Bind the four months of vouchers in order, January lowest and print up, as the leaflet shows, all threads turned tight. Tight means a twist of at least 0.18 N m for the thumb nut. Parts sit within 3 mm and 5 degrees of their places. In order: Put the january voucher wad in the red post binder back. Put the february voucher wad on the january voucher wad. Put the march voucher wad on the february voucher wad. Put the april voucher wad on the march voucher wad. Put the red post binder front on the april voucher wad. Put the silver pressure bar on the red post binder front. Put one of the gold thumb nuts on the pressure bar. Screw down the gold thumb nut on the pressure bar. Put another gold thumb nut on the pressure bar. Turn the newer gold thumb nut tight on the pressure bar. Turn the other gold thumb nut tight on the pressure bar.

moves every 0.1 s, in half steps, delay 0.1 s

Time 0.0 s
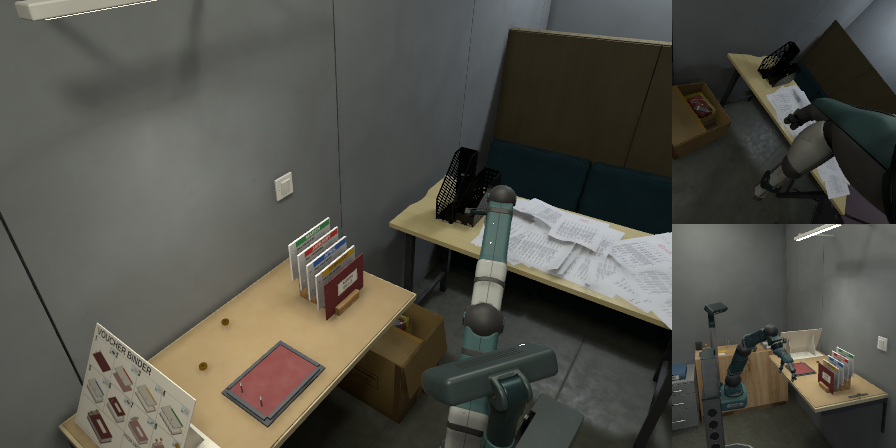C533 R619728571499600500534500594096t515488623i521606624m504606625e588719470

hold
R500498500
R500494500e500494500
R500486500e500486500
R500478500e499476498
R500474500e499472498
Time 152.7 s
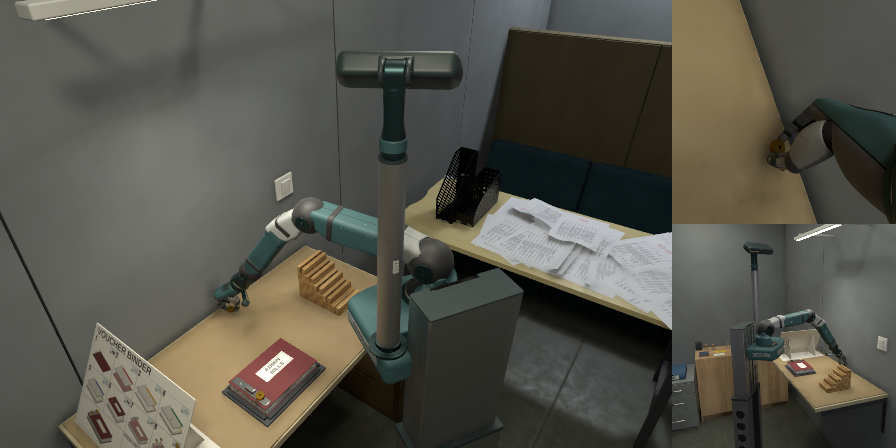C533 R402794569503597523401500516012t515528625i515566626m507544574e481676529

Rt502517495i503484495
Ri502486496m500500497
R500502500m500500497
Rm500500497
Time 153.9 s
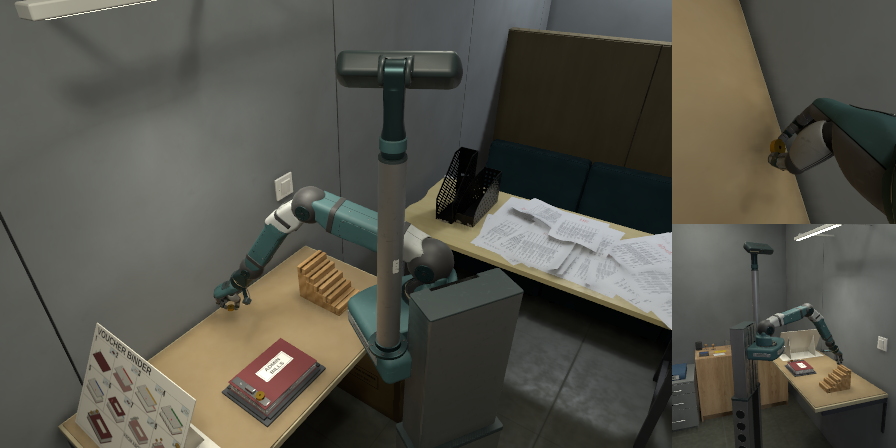C533 R405784557502597524401499510010t515529624i515565625m507544564e483660522

R536460381499482498500t502511497i502489497
R536460379499480498500t501513497i501488497
R535462377499480498500t501514496i501487496
R537466376499480498500t502516495i502485495
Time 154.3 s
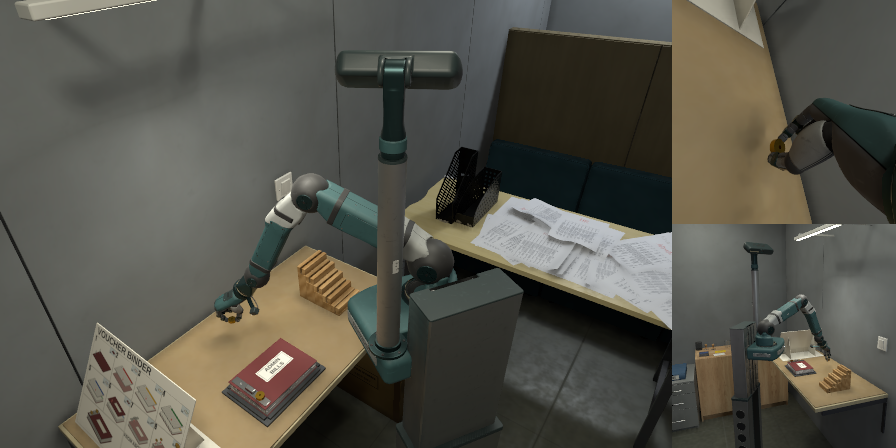C533 R412775532499597524400500497010t515530624i515564625m507545563e485646511

R538476374500478500500
R537486372500476500500i502485496
R537500372499476498500
R538512374499476498500
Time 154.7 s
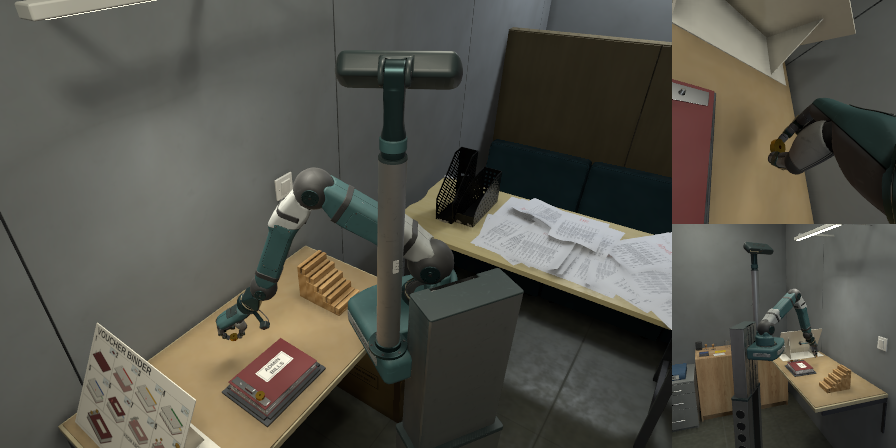C533 R419771507495597524402500481009t515530624i515565625m507545563e488640498

R534522384499476498500
R528526402500480500500
R522524427498486501500
R515518450498490501500
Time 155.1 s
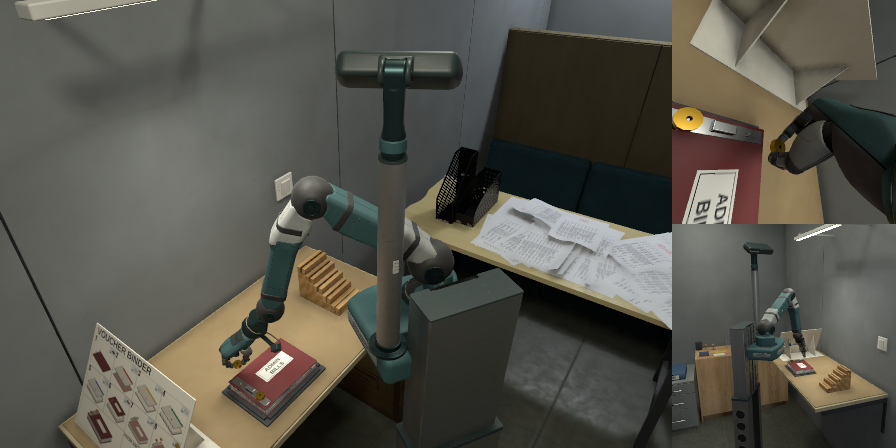C533 R425775485492597523406500466009t515530624i515565626m507545563e486641488

R507510471t501509498i502489497
R503502488499498498500t501505499i501493498
hold
Rt501507498
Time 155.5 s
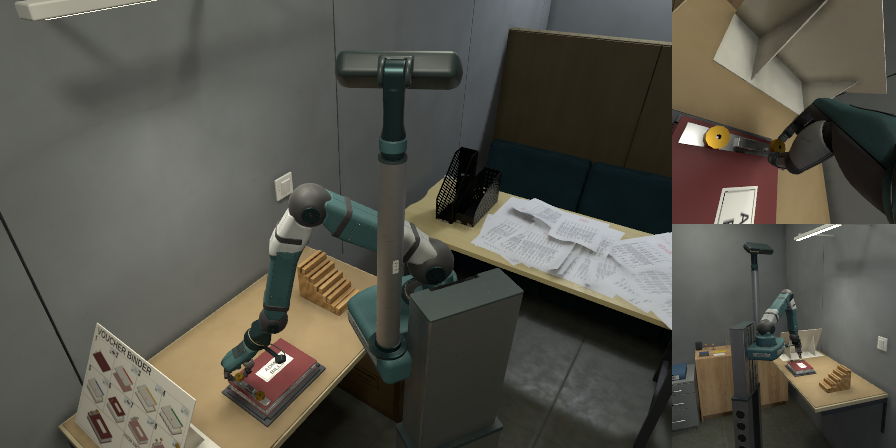C533 R427777481491597522407500463011t515529624i515565625m507545563e486642486

hold
hold
R498510501
R498518501
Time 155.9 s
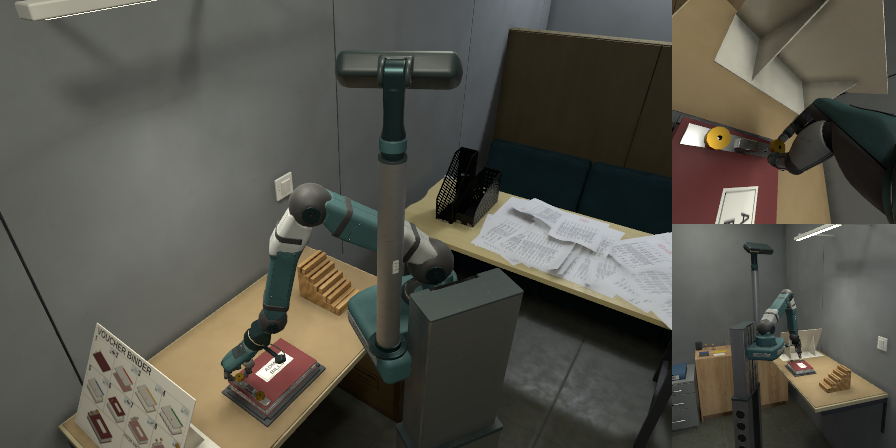C533 R427777480492597522407500463011t515529624i515565625m507545563e485643486

R500518500
R500512500
R501506502
hold
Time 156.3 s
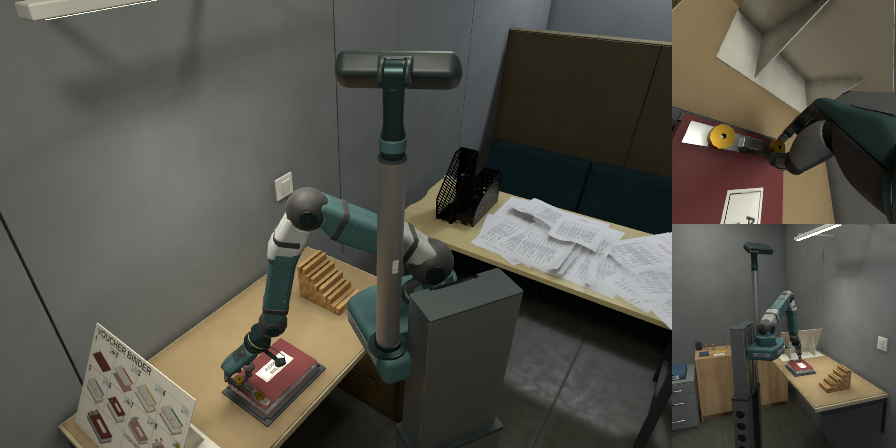C533 R426780480492597522407500463011t515529624i515564625m507545563e484645486

R503502501
R502502499
R501500497
R498500496
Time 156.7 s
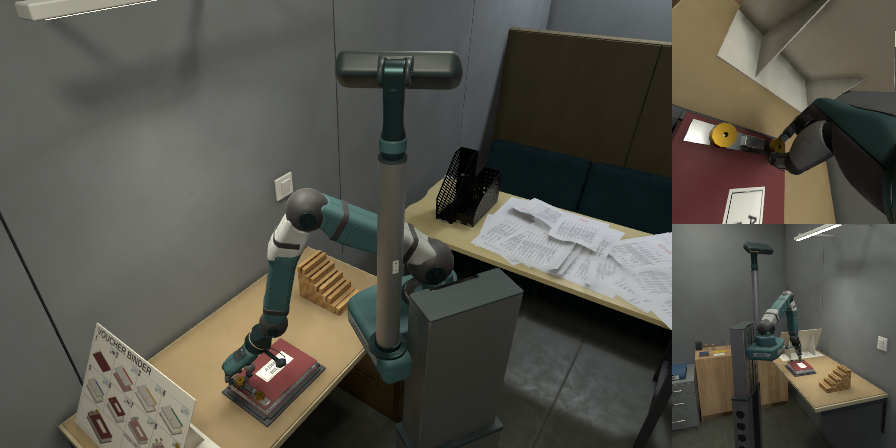C533 R427781481492597522407500463010t516529624i515564625m507545563e484645486

R497500499
hold
R496498502t501509498i501493498
Rt501511497i501491498
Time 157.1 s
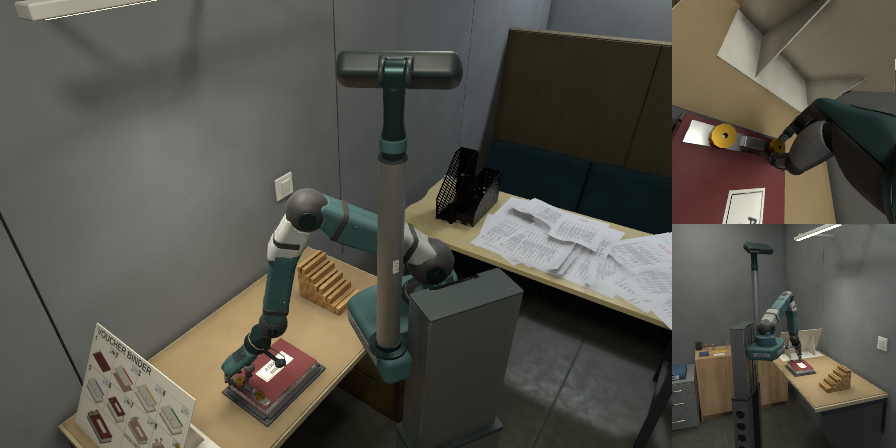C533 R426781480492597522407500463010t515529624i515564625m507545563e484645486

R499500503t502513497i502490498
R502500504t502515496i502489497
R503500501t502516495i502488496
R504500498t500514496i501489496
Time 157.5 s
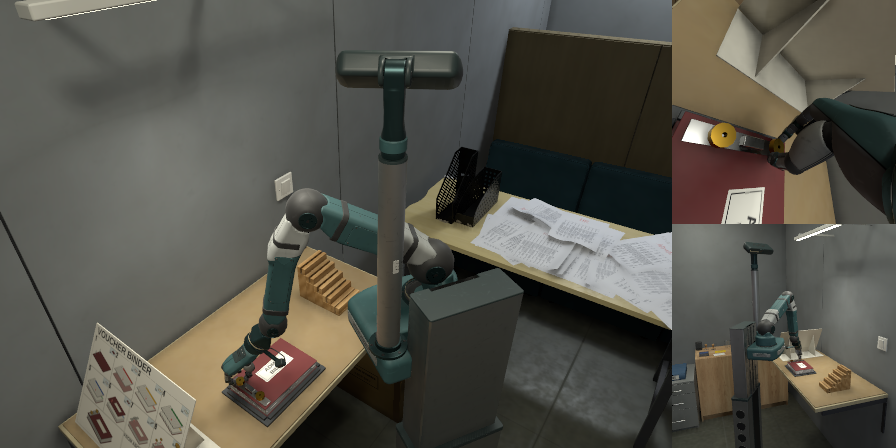C533 R426781481492597522407500463010t516530624i516564625m507545563e484645486

Rt500512497i501490497
R501498497t500506499i500494499
R498498496i501494499
R497500497t501507498
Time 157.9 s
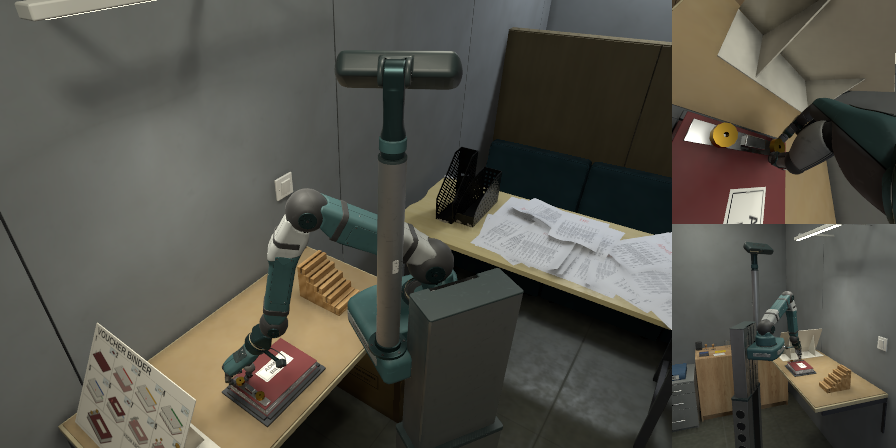C533 R427781480492597522407500463010t515529624i515564625m507545563e484645485

Rt501510497i501493498
R501500502t502512497i501492498
R501502502t502513496i502491497
Rt501511497i501492498
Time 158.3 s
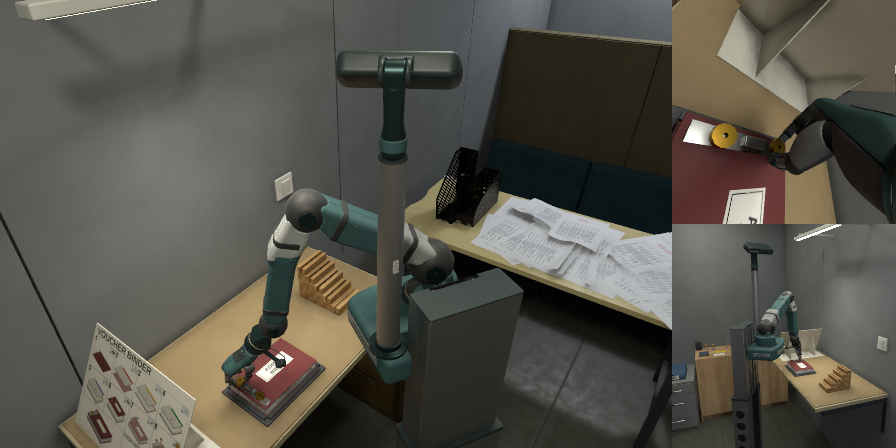C533 R426781481492597522407500463010t515529624i515564625m507545563e484646486

R500502500t501507498i501495499
Rt501509498i501493499
Rt501508498i501494498
Rt501510498i501492498
Rt501508498i501493498
Rt500503500i500498500
Rt500499500i500501500
Rt500497500i500503500
R500500500t500495500i500505500
Rt500490500i500510500m500499505
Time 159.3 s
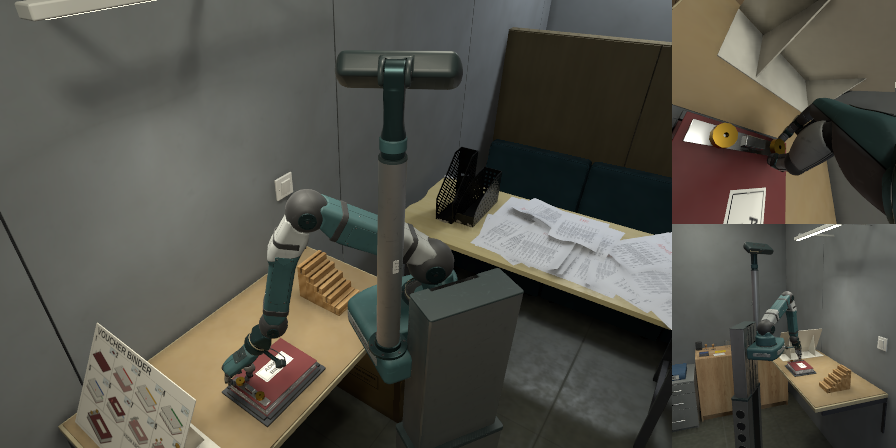C533 R426782480492597522407500463015t515526624i515567625m507545563e483646486

Rt500493500i500508500m500498507
Rt500496500i500504500m499498507
Rm499500506
hold
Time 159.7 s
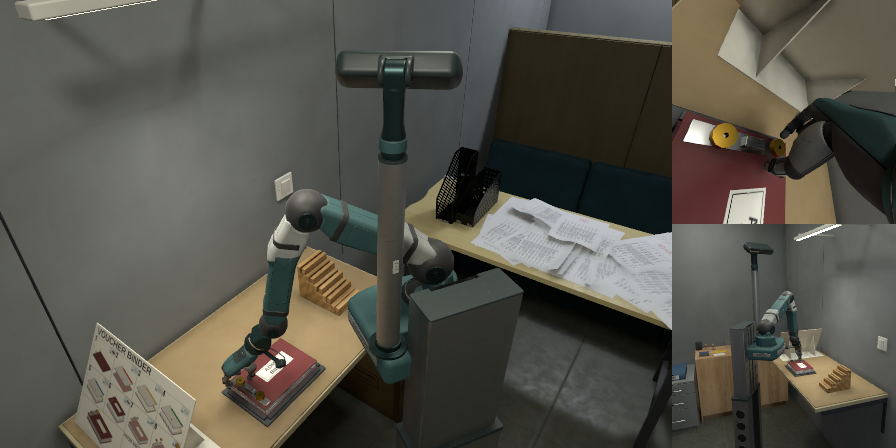C533 R426781480492597522407500463024t515519624i515575625m506543571e483646486

Rm500501503
R500494500
R500490500
R499488503495508498500
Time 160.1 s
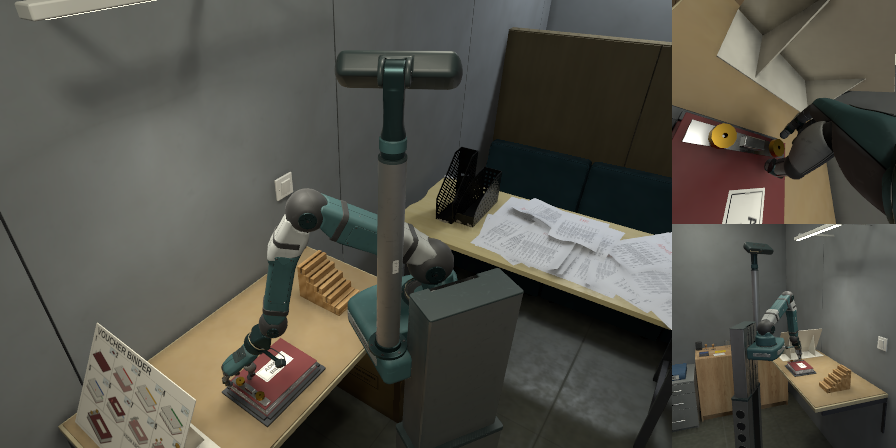C533 R426780480492597522407500463025t515519624i515575625m506543574e484645486

R498490505489518494500
R497492508485524491500
R497496508483526490500
R499498507483528490500
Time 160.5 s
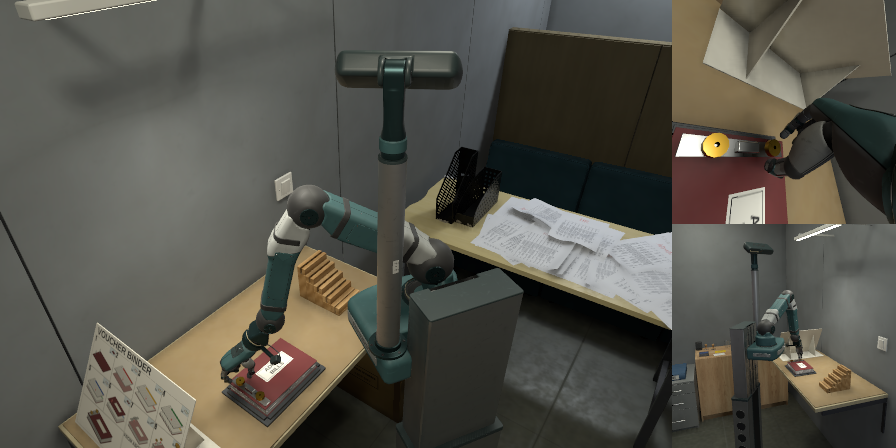C533 R426779481499599513403502477025t515519624i515575625m506544574e485643487

R500500509483528490500
R499498507485524491500
R499498507489520494500
R500500504494510496500
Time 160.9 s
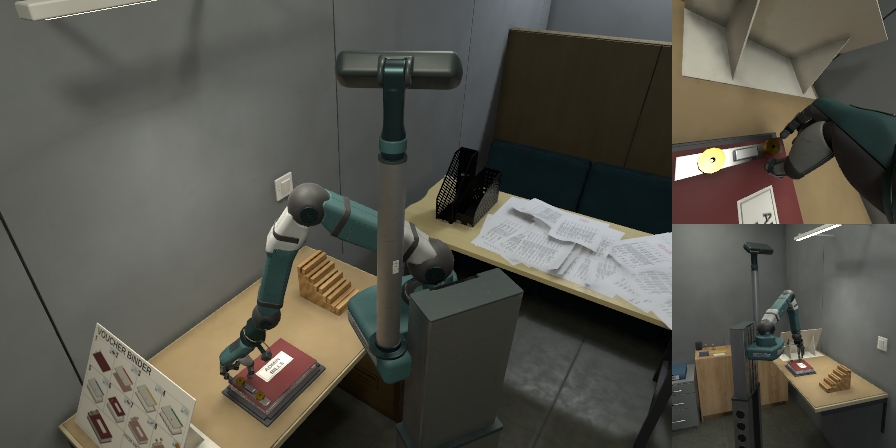C533 R426779482506600501400506495025t515519624i515575625m506544574e485643488

hold
R500500500500500500500
hold
R501498497
R495496478500496500500
R485494461500492500500
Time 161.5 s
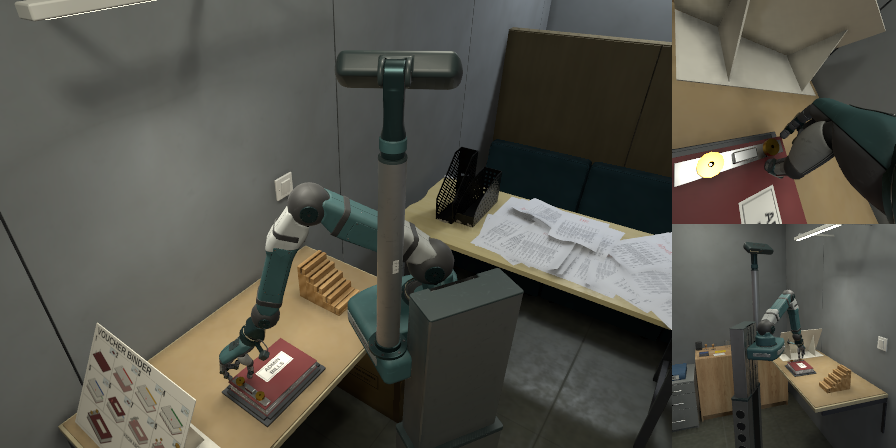C533 R426779482507600500400507496025t515519624i515575625m506544574e485643488

R471504460500492500500
R460516474
R458516499500500500500
R466508522500504500500
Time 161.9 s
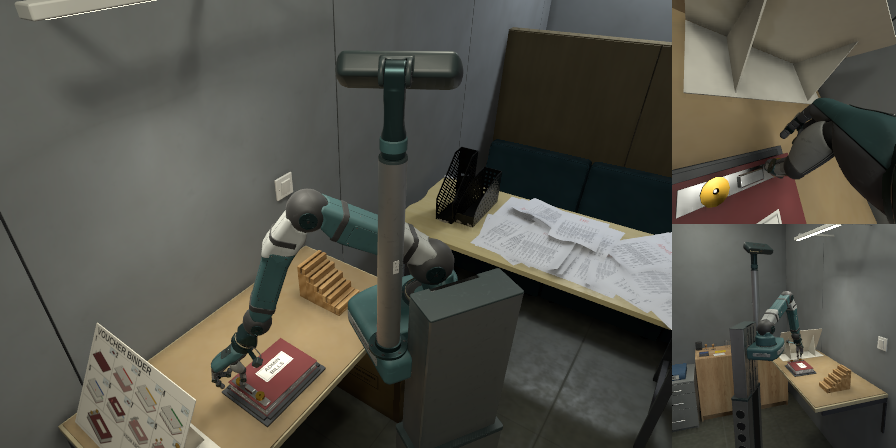C533 R419780475507600501401507491025t515519624i515575625m506544574e482648485

R481502535500508500500
R496502541500508500500t493502500
R515502539501506502500t490500500
R533500525t491495500
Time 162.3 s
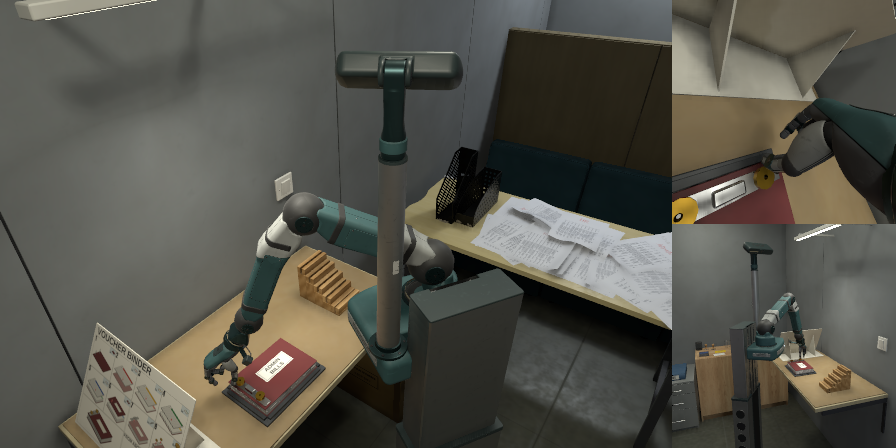C533 R416781482507600500400507497019t519525624i515575625m506544574e482648489

R542498505t493492500
R540494486500496500500t497490501
R529486467500492500500t501491501
R513482457500490500500t503495501
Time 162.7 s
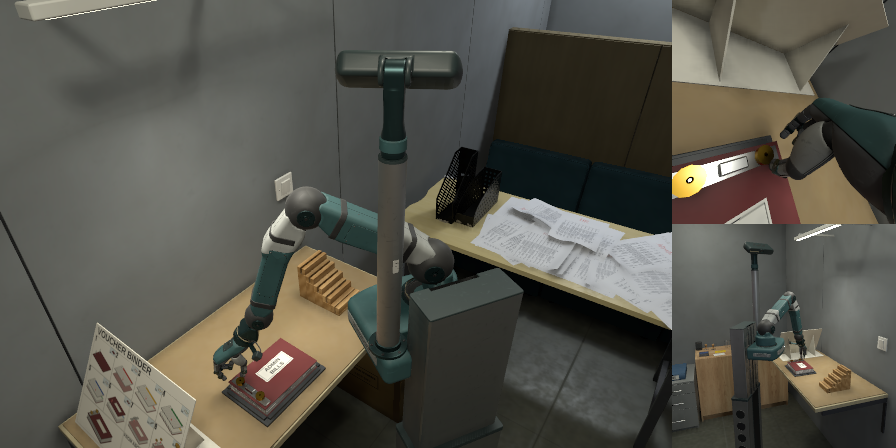C533 R423780482507600500400507496026t510518624i515575625m506544574e484645488

R488496459t504500500
R467514475499496498500t504503500
R460518498499500498500
R465510520500504500500
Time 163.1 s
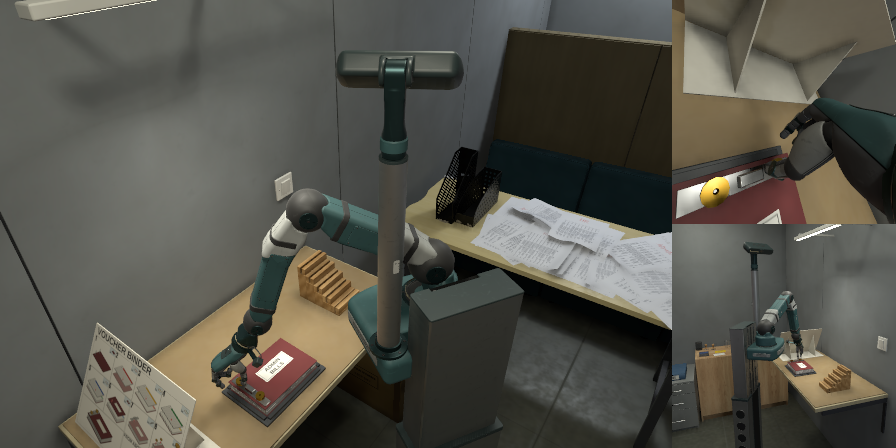C533 R419780475507600501401507491027t515517624i515575625m506544574e482648485

R481502535501508502500t498503500
R497500543500508500500
R515502539500506500500t490501500
R531500525t491496500
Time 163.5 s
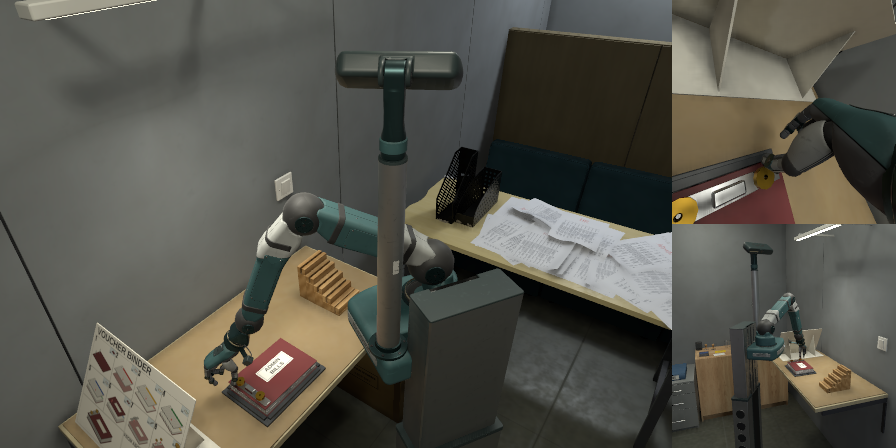C533 R416781482507600500400507497019t519525624i515575625m506544574e482648489

R542498505t493492500
R542494486500496500500t497490501
R529488467500492500500t500491501
R513484457500490500500t503493501
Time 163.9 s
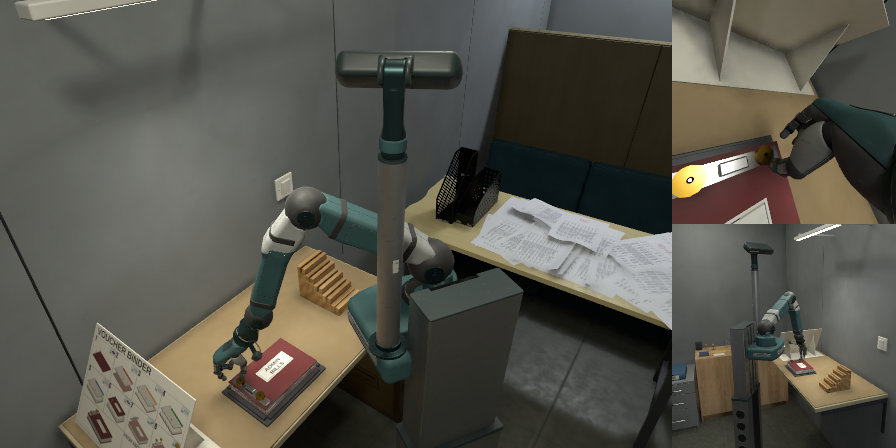C533 R423780482507600500400507496024t510520624i515575625m506544574e484645488

R488496459t504499500
R467512475500496500500t504502500
R460516498500500500500t503503500
R465510520500506500500
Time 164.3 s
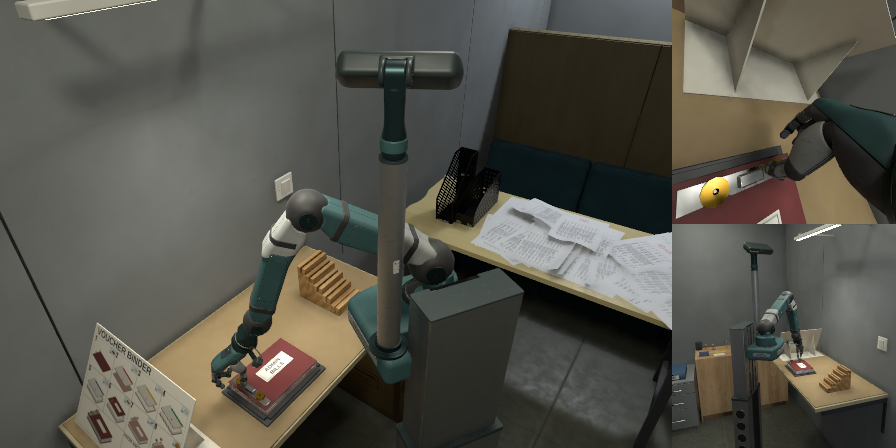C533 R419780475507600501401507491027t515517624i515575625m506544574e482647485

R481504537500508500500t498503500
R497502543500508500500t494503500
R516502536500506500500t490500500
R532500523t492495500
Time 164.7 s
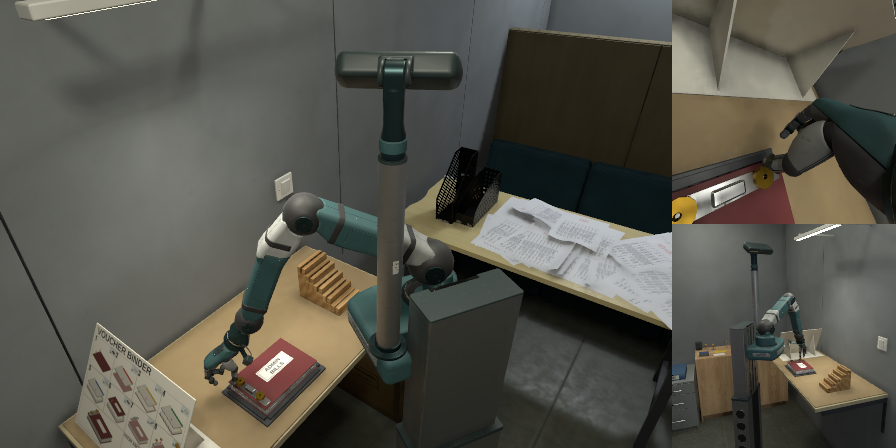C533 R416781482507600500400507497019t519525624i515575625m506544574e482648489

R542498505t494492501
R541494488500496500500t498490501
R530488469500492500500t501490501
R515484456500490500500t504492501
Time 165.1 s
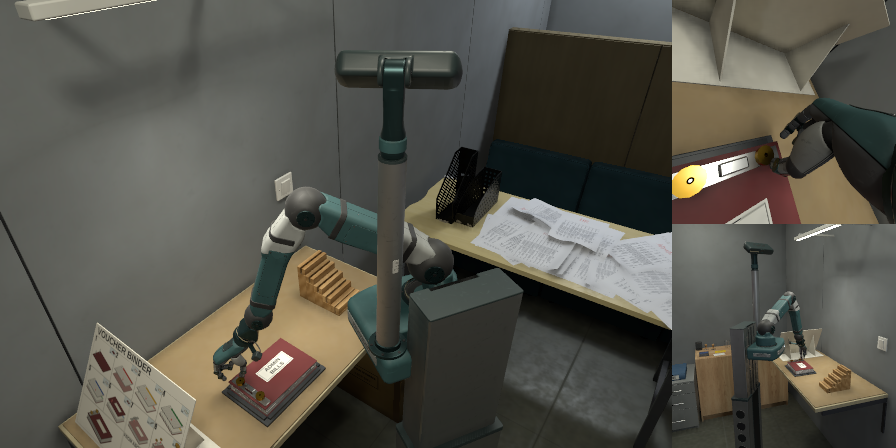C533 R423780482507600500400507496024t509520624i515575625m506544574e484645488

R488496459500492500500t504498500
R467512475t503502500
R458516499500502500500t502504500
R466510522500506500500
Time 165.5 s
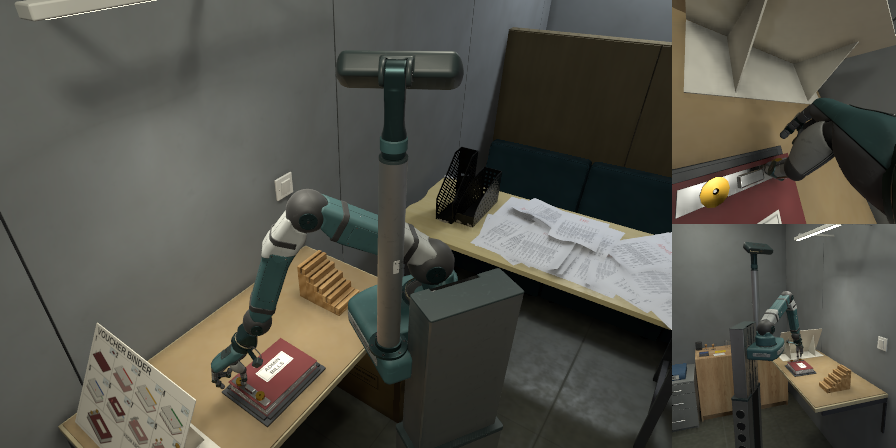C533 R419781475507600501401507491028t515516625i515575625m506544574e482648485

R481504537500508500500
R496502541501508502500t493504499
R515502537
R534500526500502500500t490496500
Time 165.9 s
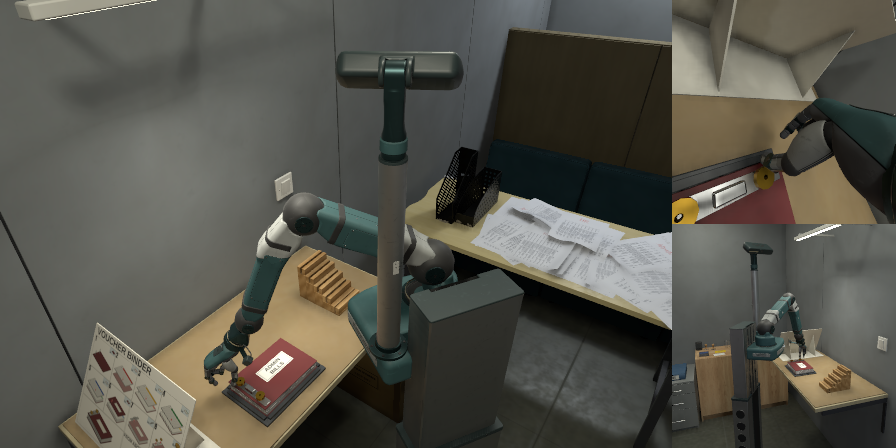C533 R416781482507600500400507497019t519525624i515575625m506544574e482648489

R553492505500500500500t492493501
R559484489500498500500t496491501
R541486488500496500500t500492501
Rt503498501
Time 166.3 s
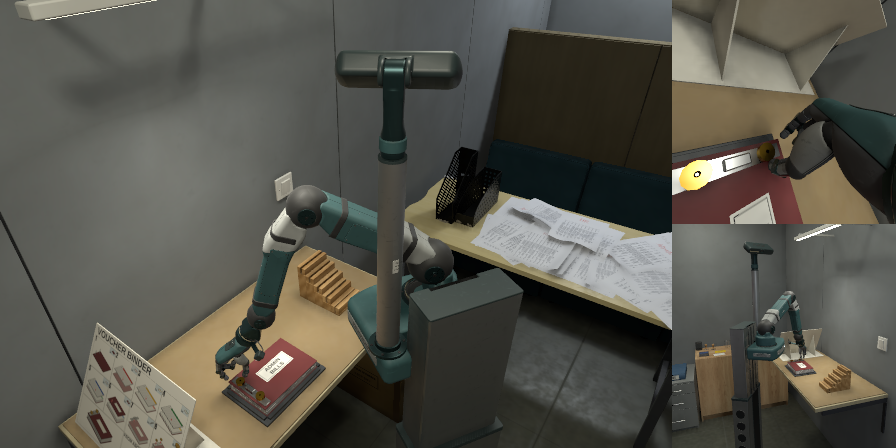C533 R426779483507600500400507497025t510519624i515575625m506544574e485643489

Rt504501500
R500500500t504502500
hold
hold
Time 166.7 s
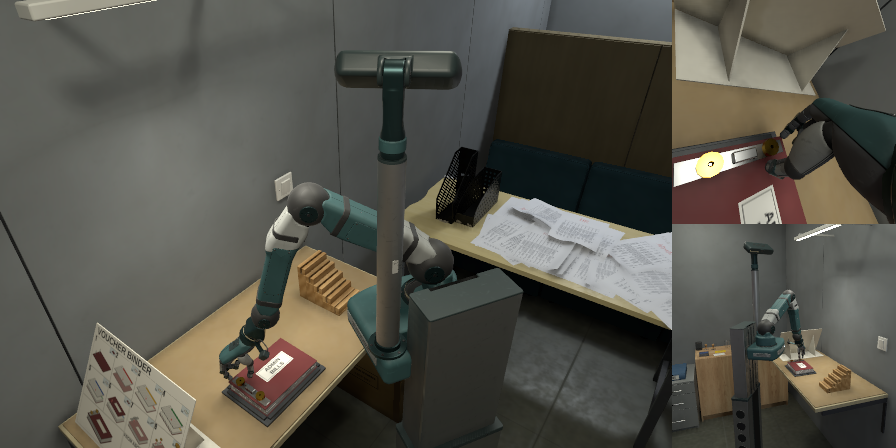C533 R426779482507600500400507496025t514519624i515575625m506544574e485643489

hold
R500498500
R502498499
hold
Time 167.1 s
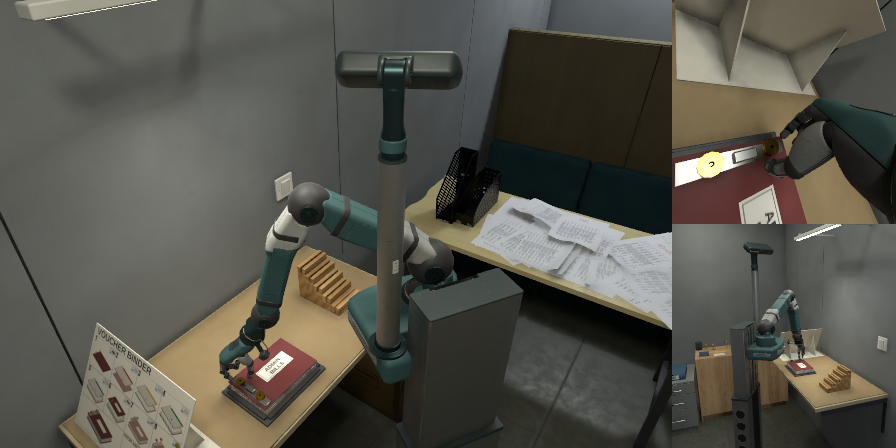C533 R426779482507600500400507496025t515519624i515575625m506544574e485643488

hold
hold
R493498479500496500500
R485498461500492500500
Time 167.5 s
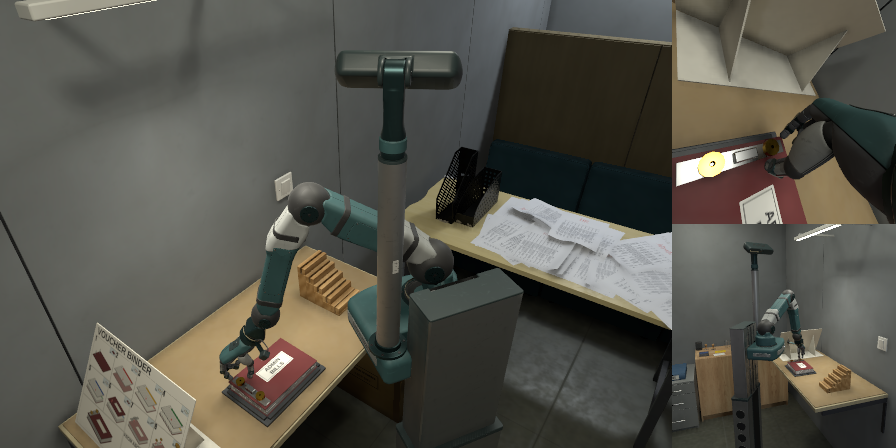C533 R426778481507600500400507495025t515519624i515575625m506544574e485643488

R469508461500492500500
R458518475
R458516499500500500500
R466508522500504500500
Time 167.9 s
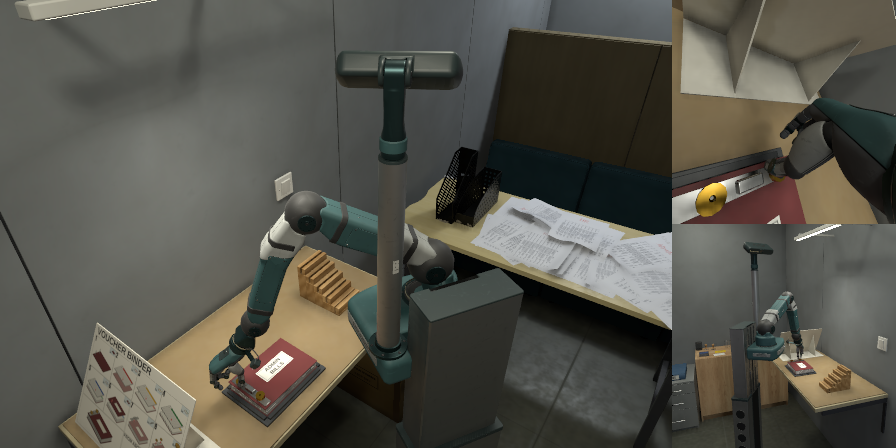C533 R418781476508600501401508492025t517519624i515575625m506544574e482648485

R481502537501508502500
R496500541499508503500t493501500
R516502536500506500500t491498500
R533500525500504500500t492495500
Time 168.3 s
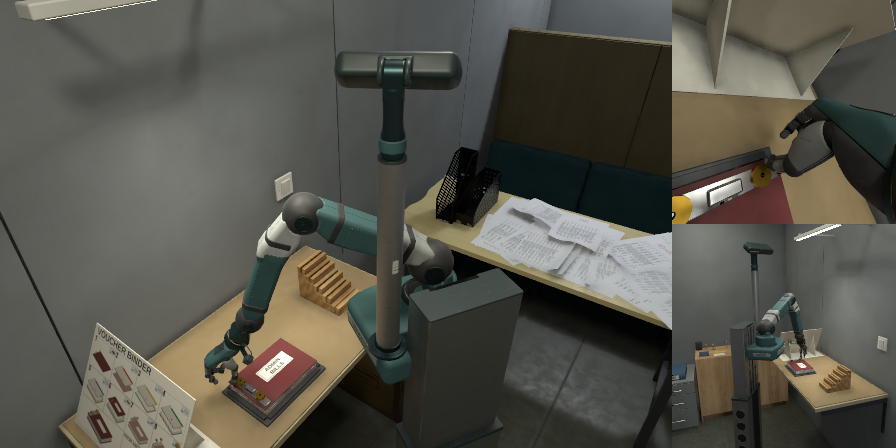C533 R416781483507600500400507497018t517526624i515575625m506544574e482648489

R542498505500500500500t494492501
R540494486500496500500t498490501
R529488467500492500500t502491501
R515484456500490500500t504493501
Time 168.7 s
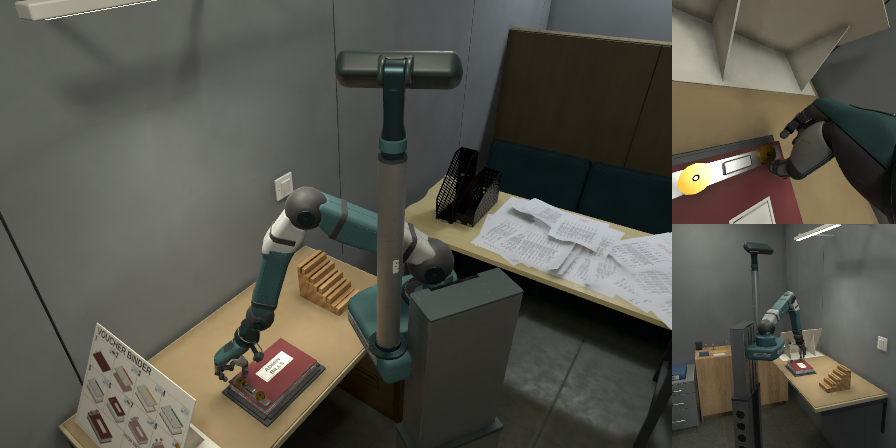C533 R423780481507600500400507495027t510517624i515575625m506544574e484645488

R489496461500492500500t504500500
R467512475t503503500
R458516499499502498500
R466510522500506500500
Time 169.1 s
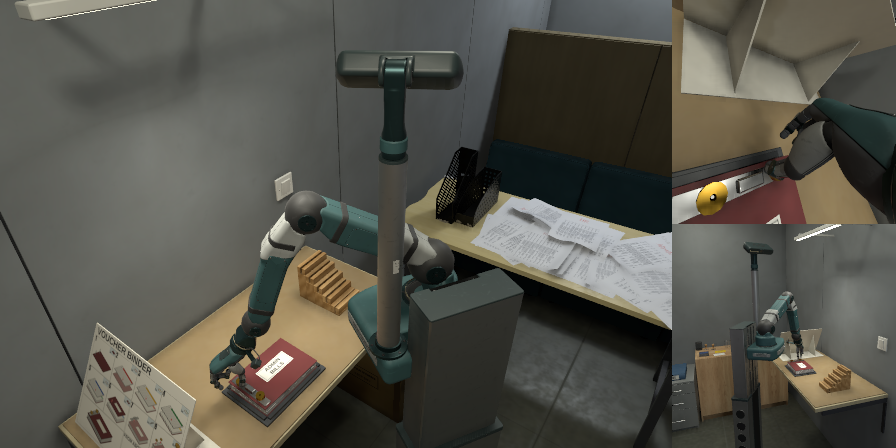C533 R418781476507600500401507492027t517517625i515575625m506544574e482648485

R481504537500508500500t498503500
R497500543500506500500
R516500536500506500500t490500500
R533500525t491495500
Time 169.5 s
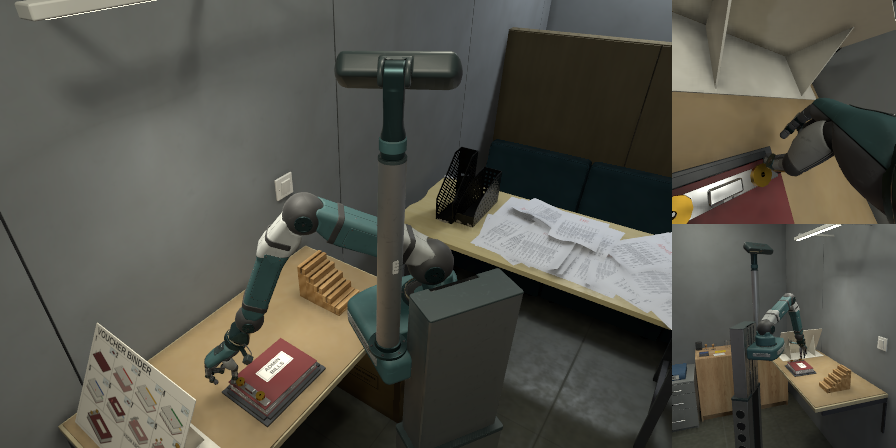C533 R416781483507600500400507497017t518527624i515575625m506544574e482648489

R542498505t493492500
R540494486500496500500t497490501
R529488467500492500500t501490501
R515484456500490500500t504493501
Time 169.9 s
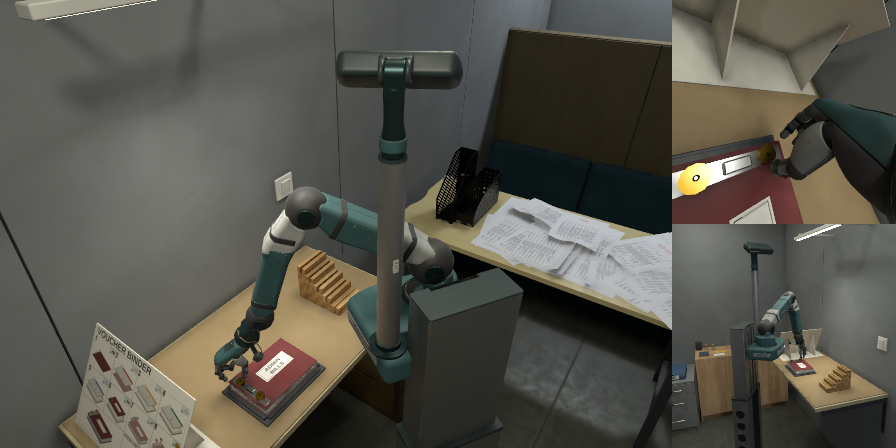C533 R423780481507600500400507495026t510518624i515575625m506544574e484645488

R489496461500492500500t504499500
R467512475t504502500
R458516499500500500500t502503500
R466510522500504500500
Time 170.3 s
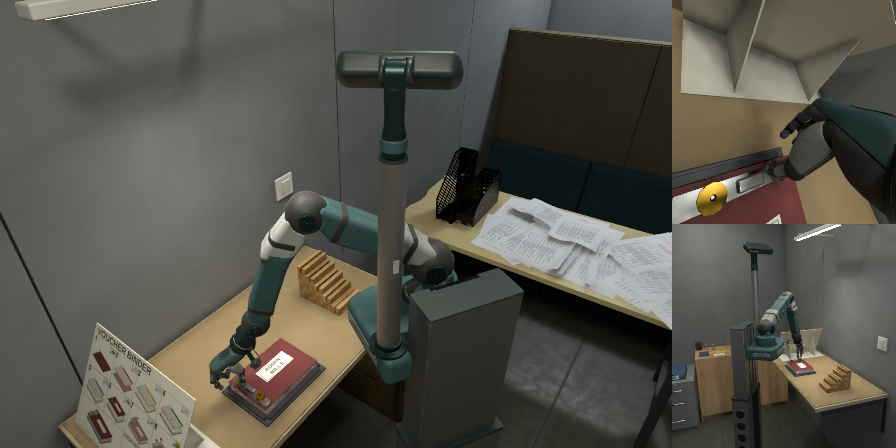C533 R418781476507600500401507492027t517517624i515575625m506544574e482648485

R481504537500508500500t498503500
R496502541500508500500t494503500
R516502536500506500500t490500500
R533500525t491496500
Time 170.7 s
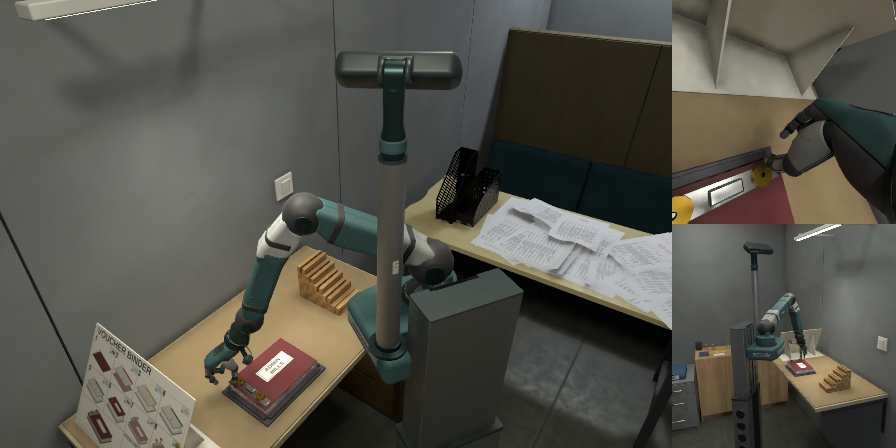C533 R416782483507600500400507497017t518527624i515575625m506544574e482649489

R542498505t493492501
R540494486501496502500t497490501
R530488469500492500500t501490501
R515484456500490500500t504492501
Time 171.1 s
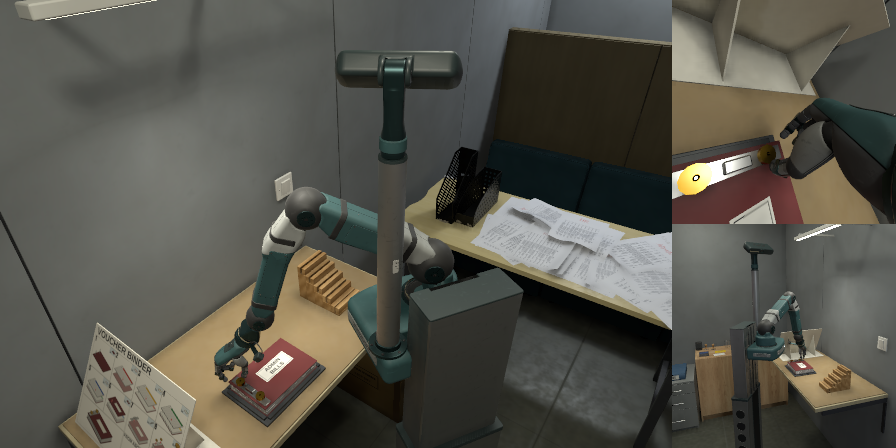C533 R423780481507600500400507495025t510519624i515575625m506544574e484645488

R488496459500492500500t505498500
R467512475t504502500
R459516501
R462508519500504500500t501503500
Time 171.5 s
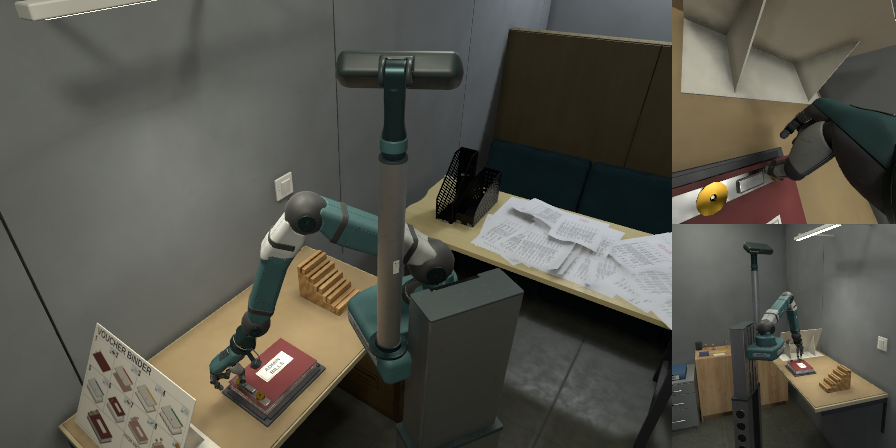C533 R418781476507600501401507491027t517517625i515575625m506544574e482648485

R470492522500506500500
R483478516t493504500
R534482522501502502500t493502500
R584494526500504500500t499500500
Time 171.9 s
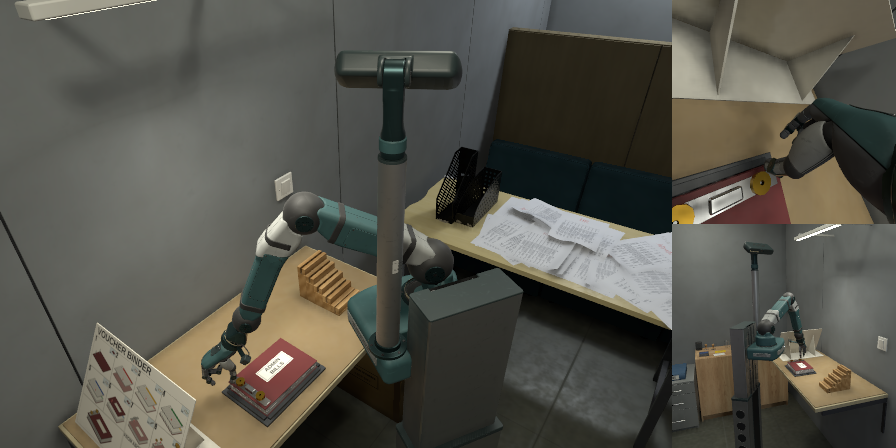C533 R417779480507600500400507494024t515520625i515575625m506544574e483646487

R572500518
R530500508
hold
hold
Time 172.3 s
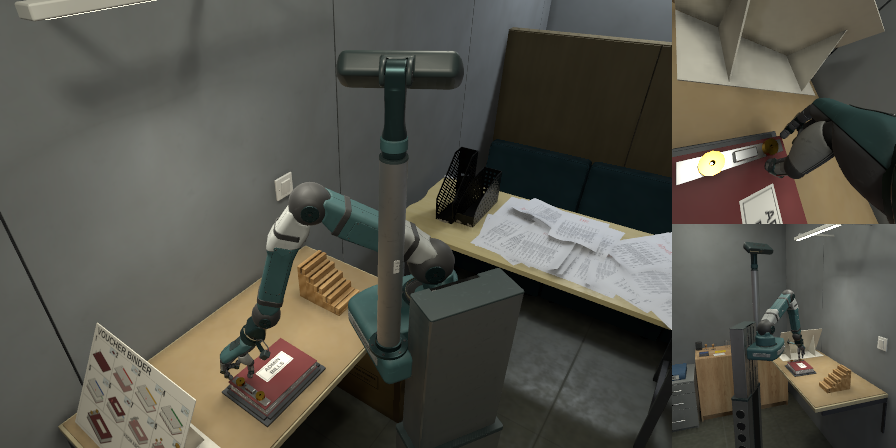C533 R426779482507600500400507496025t515519625i515575625m506544574e485643489

R500500500500500500500
hold
R501500497503492503500t500503500i500497500
R502502495512478508500t501507499i501493499m500500499
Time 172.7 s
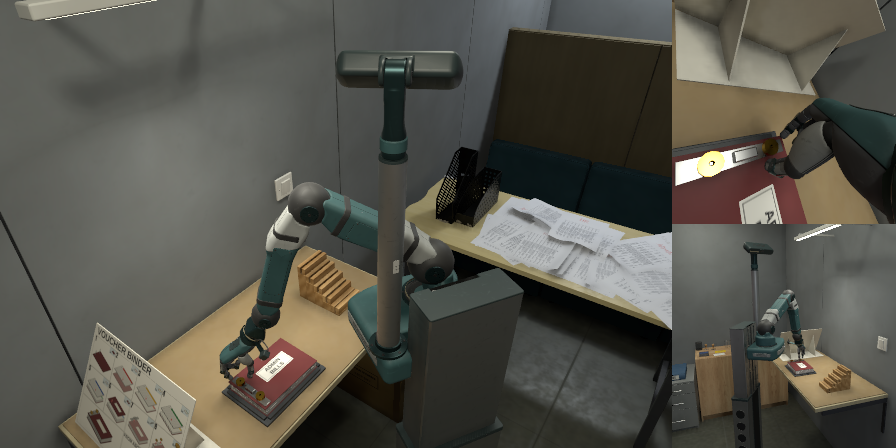C533 R426779482506600501400506494024t515520625i515574626m506544574e485643488

R503502492521464513500t500503500i500497500m500500501
R505504491527456516500t500507499i500493499m500500499
R506506489532452518500t500499500i500501500m500500501
R506506489534450518500i500501500
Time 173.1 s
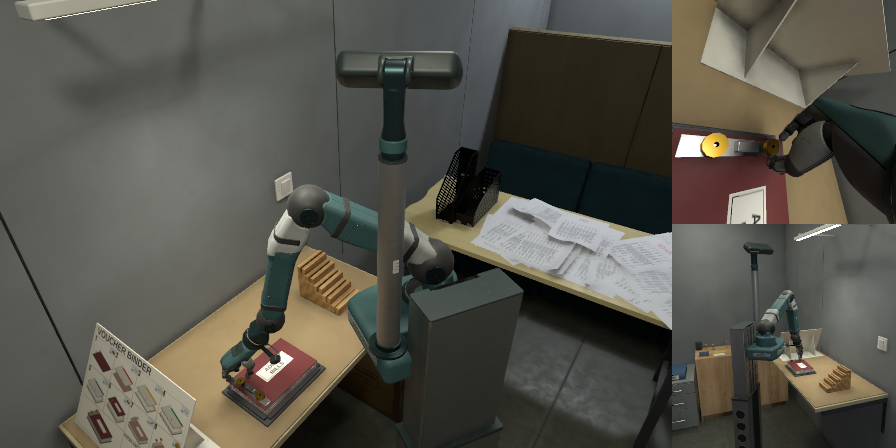C533 R427780481493598520406500466015t515526624i516568625m506543573e484644486

R506506489535452519500
R507512492535454524500
R506514495531460525500
R507512497524470520500
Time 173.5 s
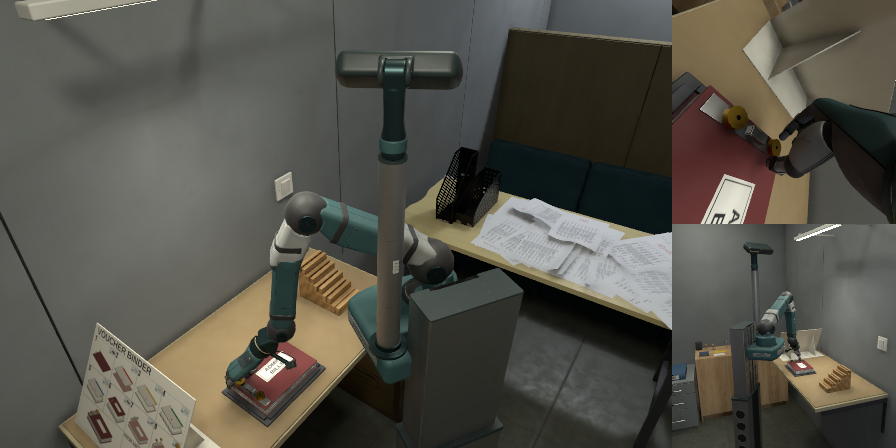C533 R427781480469587538422499437019t515523624i516570625m506543574e482648483

R505510498521478517500t500504500i500496500
R505508498518482516500
R504504498511488510500t500504500
R500500500501498502500t500504500i500496500
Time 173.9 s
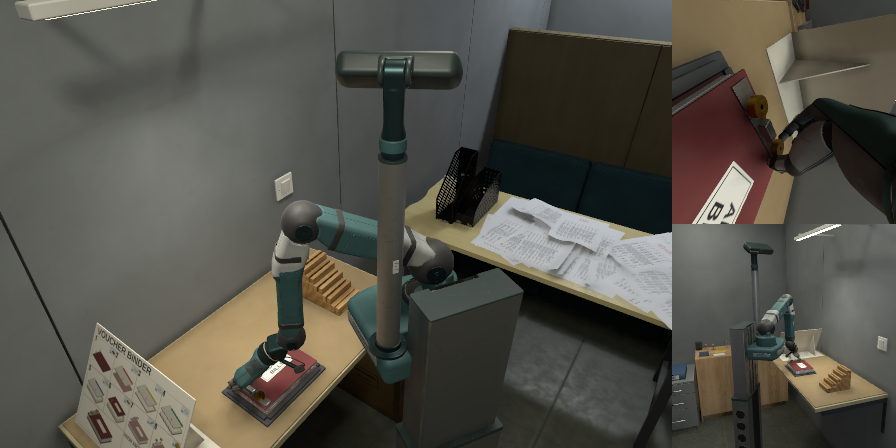C533 R427782480455578543432500427013t515527624i516567625m506543574e481652482

R495498502483520486500t500501500
R490496507458546466500t500498500i500496500
R488494508444566459500t500503499i500498499
R491494509438578464500t500508498i500493498m500500497
